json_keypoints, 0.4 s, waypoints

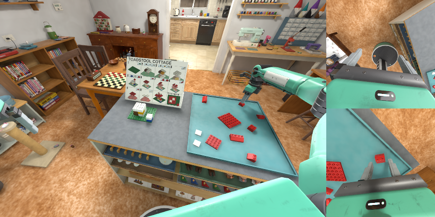R 628 -699 53, 1 0 -100, 43 -90 0, 46. L 416 378 265, -1 0 -100, 39 -92 0, 110. Base. Camera 135 -19 561, 71 -16 -68, -22 -98 0
{"right": {"points": [627.2, -699.5, 172.7, 614.0, -669.9, 52.6, 642.5, -729.1, 52.8]}, "left": {"points": [416.7, 377.9, 384.9, 441.3, 318.4, 264.6, 390.8, 438.2, 265.2]}, "base": [0.0, 0.0, 0.000]}

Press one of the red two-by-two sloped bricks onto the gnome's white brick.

{"right": {"points": [628.1, -698.9, 144.7, 614.4, -669.3, 24.7, 643.3, -728.2, 24.8]}, "left": {"points": [416.8, 378.0, 384.9, 441.3, 318.4, 264.6, 390.8, 438.2, 265.1]}}
